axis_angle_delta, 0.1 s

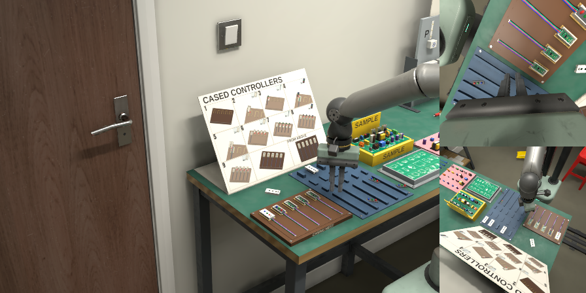R 380 116 47, -8 5 -100, 77 64 -3, 11. Camera -548 1130 857, 74 -50 -45, -56 -83 -2

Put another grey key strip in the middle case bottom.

position: -1.5 -6.0 0.1; rotation: 0.06 0.13 -0.99 17.7
